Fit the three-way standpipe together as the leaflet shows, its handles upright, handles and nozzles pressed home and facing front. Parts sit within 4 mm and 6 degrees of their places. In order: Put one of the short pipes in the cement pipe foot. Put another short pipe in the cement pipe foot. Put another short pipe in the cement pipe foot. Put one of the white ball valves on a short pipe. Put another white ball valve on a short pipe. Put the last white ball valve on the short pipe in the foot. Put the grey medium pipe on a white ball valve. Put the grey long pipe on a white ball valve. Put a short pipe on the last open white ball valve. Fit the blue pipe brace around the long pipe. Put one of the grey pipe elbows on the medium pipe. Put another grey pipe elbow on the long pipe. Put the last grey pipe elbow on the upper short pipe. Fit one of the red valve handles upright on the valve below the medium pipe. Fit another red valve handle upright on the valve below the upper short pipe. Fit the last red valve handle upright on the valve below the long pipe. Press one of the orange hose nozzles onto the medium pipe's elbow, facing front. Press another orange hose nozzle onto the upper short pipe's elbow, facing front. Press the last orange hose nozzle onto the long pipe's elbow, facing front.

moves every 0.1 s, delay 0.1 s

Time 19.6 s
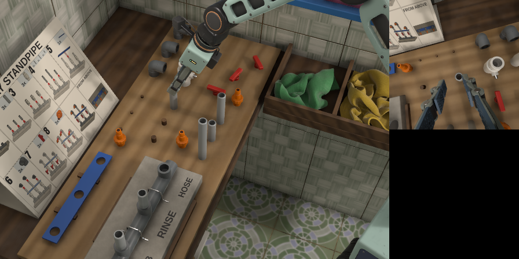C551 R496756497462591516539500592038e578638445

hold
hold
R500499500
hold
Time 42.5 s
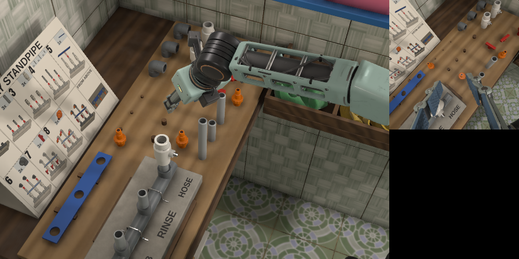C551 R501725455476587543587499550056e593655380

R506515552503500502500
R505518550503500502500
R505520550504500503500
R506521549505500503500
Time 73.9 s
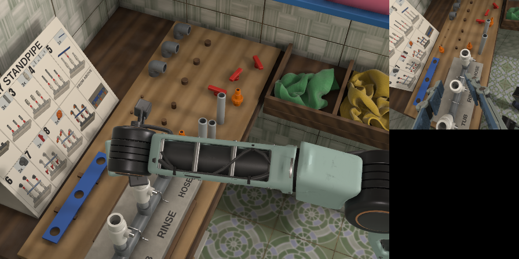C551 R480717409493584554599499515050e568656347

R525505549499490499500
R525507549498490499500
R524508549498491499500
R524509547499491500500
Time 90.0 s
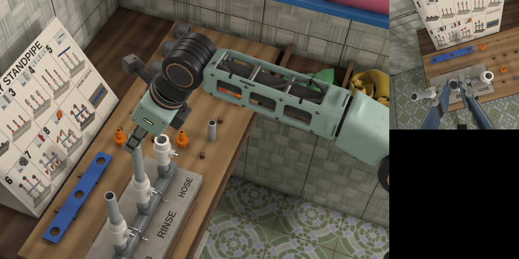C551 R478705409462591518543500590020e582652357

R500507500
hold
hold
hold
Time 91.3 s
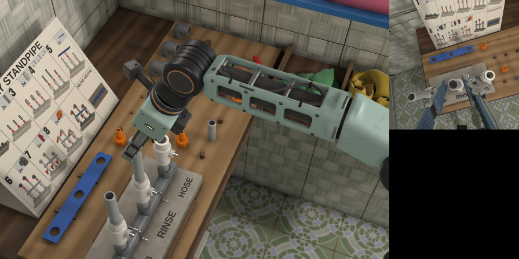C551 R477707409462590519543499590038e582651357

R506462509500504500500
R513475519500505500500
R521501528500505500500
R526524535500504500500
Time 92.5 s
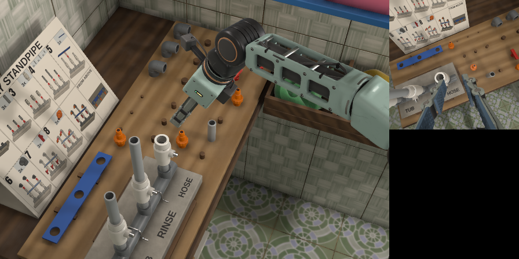C551 R502721441464591523553499585038e587651361

R521537531500503500500
R521538531500504500500
R520538531501504500500
R519537530501503499500
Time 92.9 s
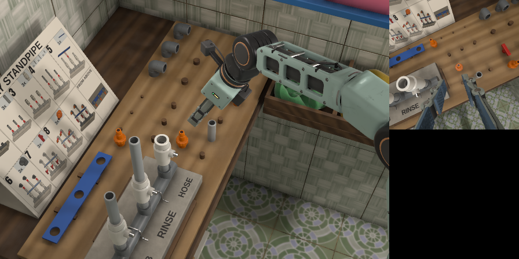C551 R511738454465591524557500582038e584653367

R518536530500503499500
R515531525500503500500
R511523518501503500500
R507513510e494504506
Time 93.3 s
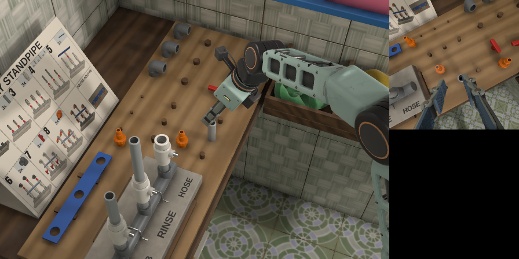C551 R519753467467591526561500579038e580656376

R503505504e496502501
R500501501500500500500
hold
hold
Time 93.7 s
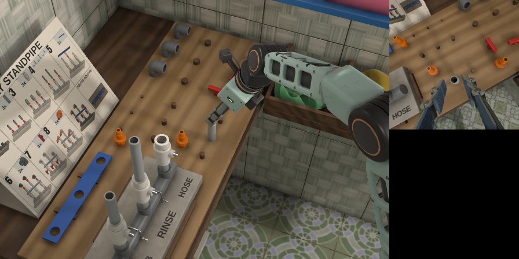C551 R521757469467591527562499579038e578658378

R498510500
R496520502
R495525504499500501500
R495523504
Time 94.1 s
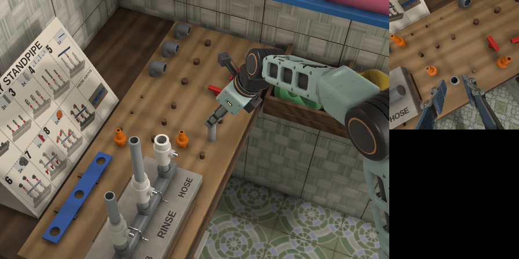C551 R520762470467591526562499579038e576660381

R496519503
R497513501
R499506501
hold
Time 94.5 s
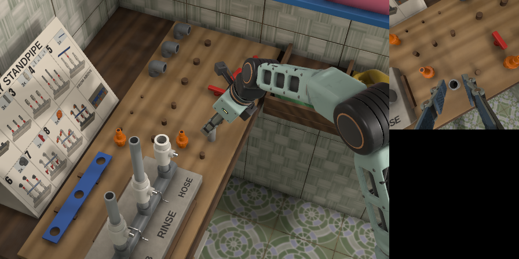C551 R518769471466591526562501579038e575662384

hold
R500500500500500500462
hold
hold
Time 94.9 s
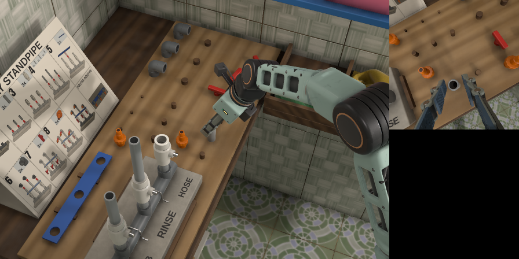C551 R518770471466591526562501579035e574662385

hold
hold
hold
hold
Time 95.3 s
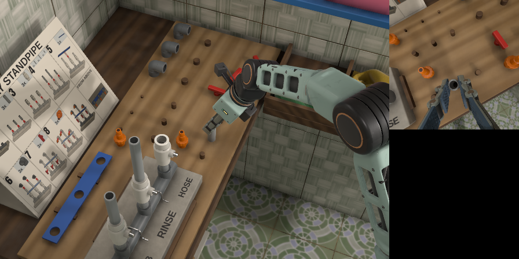C551 R518770471466591526562501579020e574662385

hold
R500487500
R499473499
R497463496
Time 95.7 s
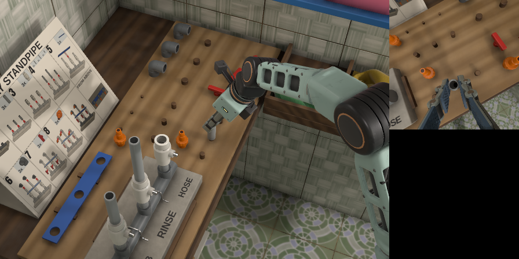C551 R518766471466591526562501578020e575661384

R493460493
R487458486
R482459480500499499500
R479460478500498499500
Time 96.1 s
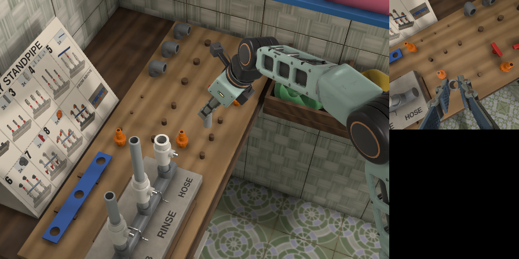C551 R514749467467591526562500579020e578658377

R479462477500498500500
R479462475500497501500
R478462473500497500500
R478464474500496500500
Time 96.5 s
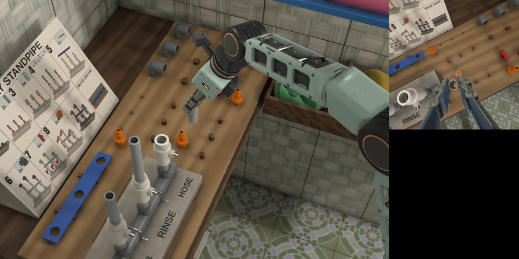C551 R504730455466591525559499581020e580654368

R477465472499495500500
R478466470499494500500
R478469468500494500500
R479482468500496500500
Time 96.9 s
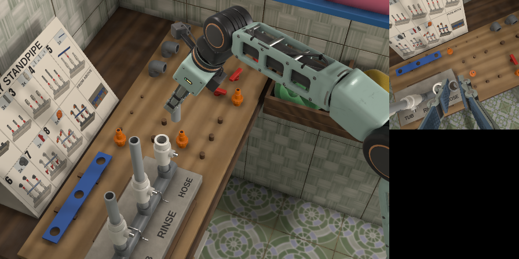C551 R495716444465591522553500585020e580653365

R481496470500498500500
R488509480
R496514493
R500510499499499501500
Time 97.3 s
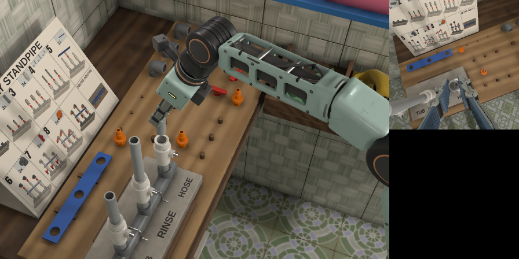C551 R488716434464591522551499586020e580653362

R500504500
hold
hold
R500506501500500498500
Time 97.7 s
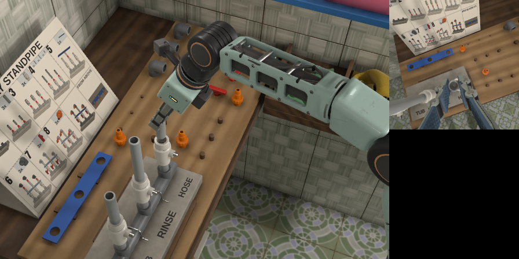C551 R488718434463591521550500587020e581653362

R500511502500501497500
R499511501
R500509500
R501509500
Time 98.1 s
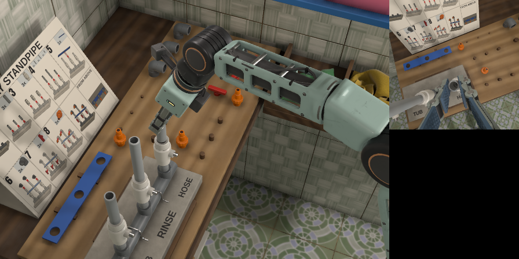C551 R488721434466592521551499586020e579653363

R500509500
R500510500
R500511500
R500507500
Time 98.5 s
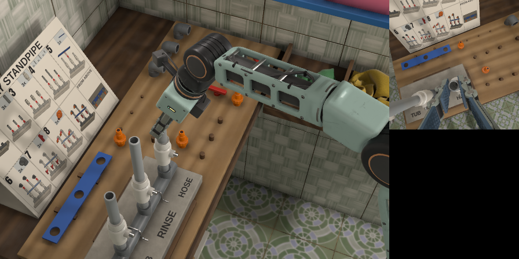C551 R488726434466592521551499586020e579653363

hold
hold
hold
R500500500500500500518
hold
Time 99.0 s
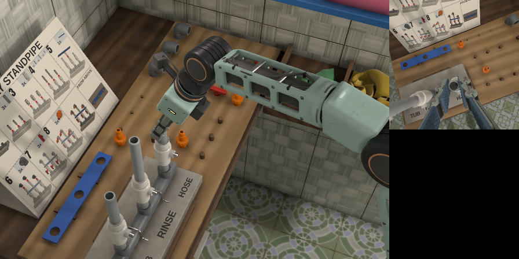C551 R488727434466592521551499586020e579653363

hold
hold
hold
hold
R500495500
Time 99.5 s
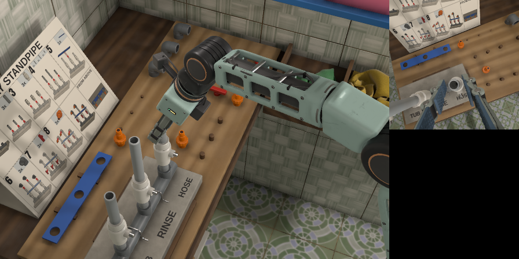C551 R488727434466592521551499586038e579653363

R500486500
R500478500
R500473500
R500475500500500500520
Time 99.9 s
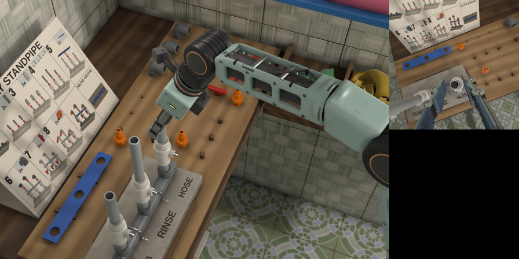C551 R488722434466592521551499586038e579653363

R500481500
R499489500
hold
R500499500
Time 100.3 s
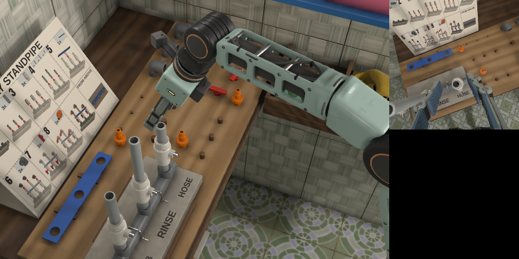C551 R488713434466592521551499586058e579653363

R500500500
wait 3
B501499500
B506496500
B515490500
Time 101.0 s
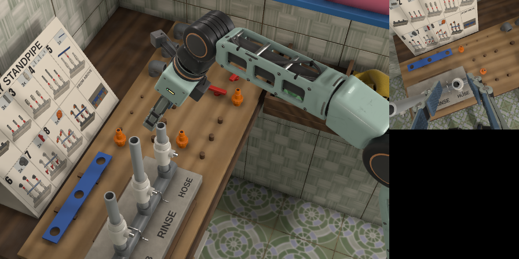C551 R488713434466592521551499586058e579653363

B525482501
B535476501
B543471501
B547468501
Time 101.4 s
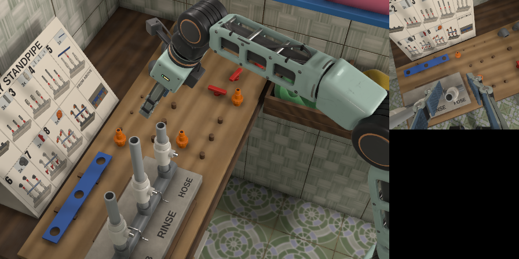C551 R485713445466591521551499586058e576653374

B548467501
B547468500
B543470500
B537474501
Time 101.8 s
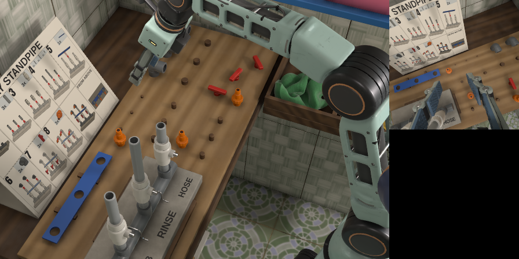C551 R478713470466592521550499586058e569653398

B529480501
B519487501
B509494500
hold
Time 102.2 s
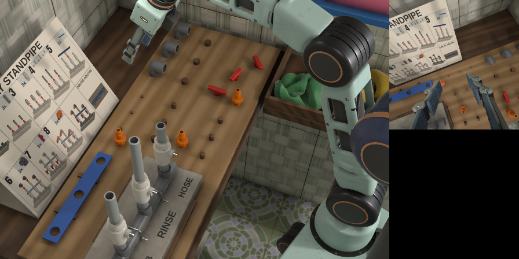C551 R474713485466592521550499587058e565653414

hold
hold
hold
R496506495500495500500
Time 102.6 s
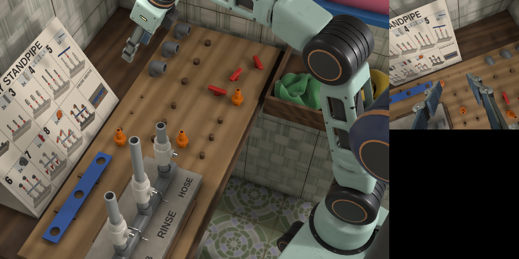C551 R474713485466592521550499587058e565653414

R492512489500489499500
R489517484501485498500
R488519482501483498500
R487520480500481498500
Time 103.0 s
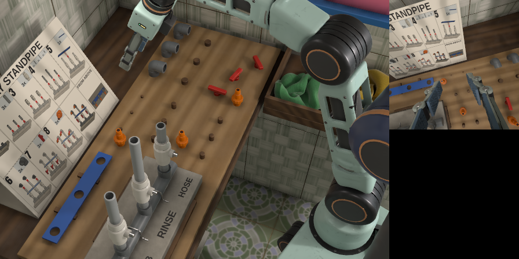C551 R471717481465592517538498593058e564654415

R487520481500481499500
R487520481501482499500
R487520480501482498500
R486520480500481498500
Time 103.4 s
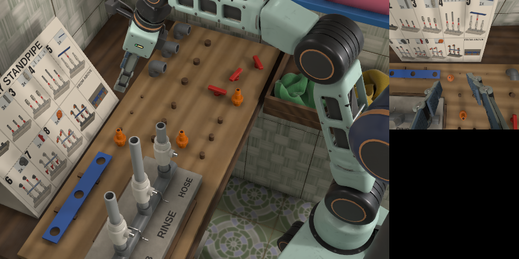C551 R465726473463593507511496599058e561655417

R487520482500482498500
R487520481500482498500
R487520480500482499500
R488520481500482499500
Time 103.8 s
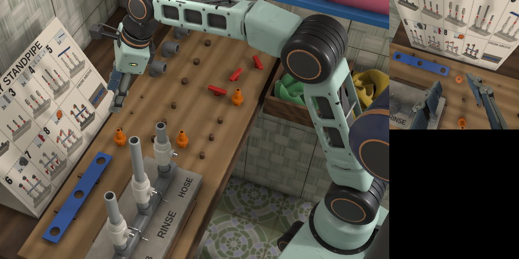C551 R459735465466594498483496598058e556657419

R488521481501481498500
R487520481501481498500
R486520481500482499500
R487520481500482499500
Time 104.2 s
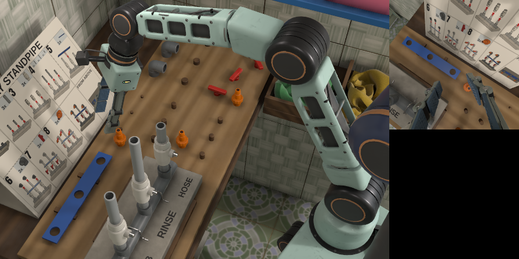C551 R453744456471595489455496589058e550661423

R487520481501482499500
R488520480501482498500
R488520481500482498500
R487520481500482499500
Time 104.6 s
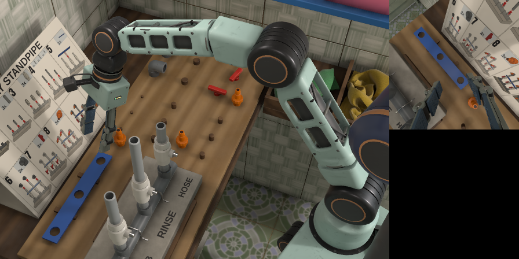C551 R447753448477596483433497574058e542667426

R487520481501482499500
R488519481501482499500
R489518483500484498500
R491514487500487499500
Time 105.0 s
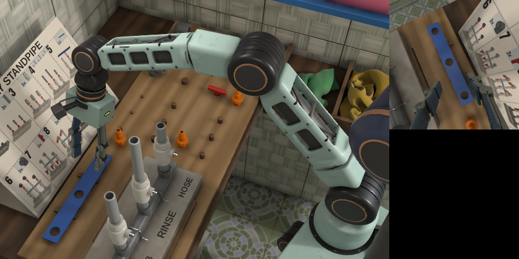C551 R441761440485596478415498552058e533674428

R494510491500491500500
R498504496500496500500
R499501499
hold
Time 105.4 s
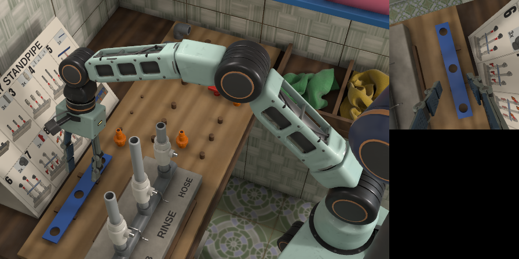C551 R439766436489597476408500540058e528679428

hold
R499510499
R498521499
R498527498500500499500
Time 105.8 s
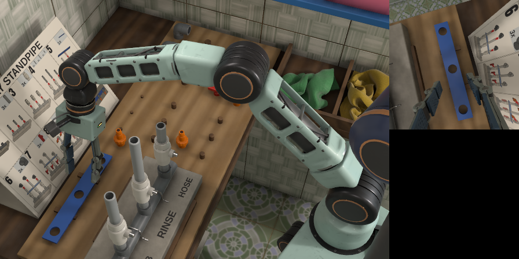C551 R438770436489597476408500540058e527680429

R499525497
R499520497
R499514497
R499506499
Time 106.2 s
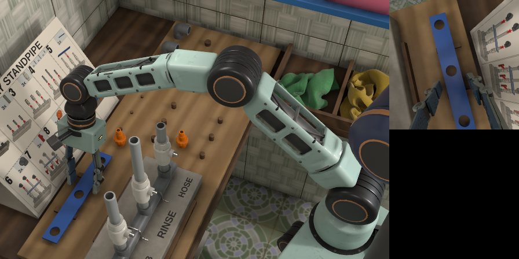C551 R438779435490597476408501540058e525683429

hold
R500500500
R500500500500500500460
R500500500500500500460
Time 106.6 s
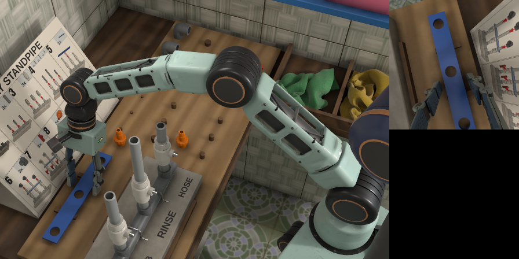C551 R437779434490597476408500540058e525683429

R500500500500500500460
R500500500500500500460
R500500500500500500490
R500500500500500500490
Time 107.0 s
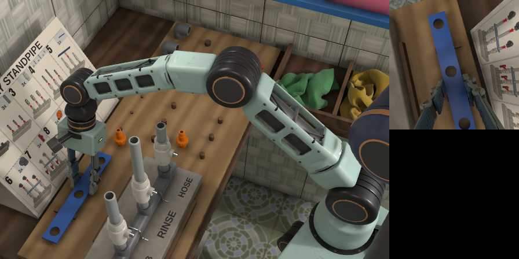C551 R437779435490597476408500540039e525684429

R500500500500500500490
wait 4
R500486500
R501472499
R504459498
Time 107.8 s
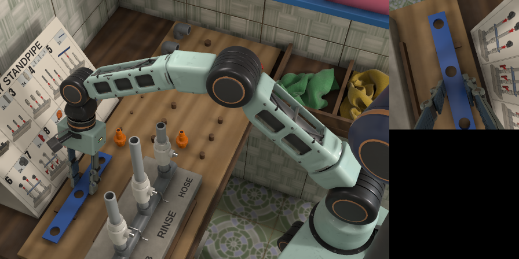C551 R437778435490597476408501540039e525683429

R507455496
R511451495e515480489
R514451493e517480489
R515451492
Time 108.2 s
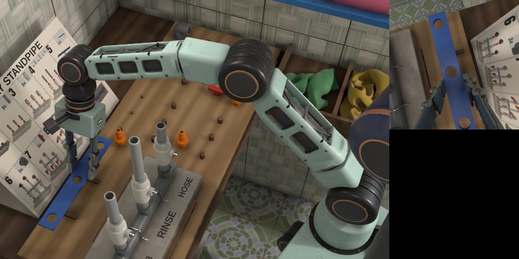C551 R440759433490597476408500540039e531675426

R515451493
R515452494
R516452493
R518453493
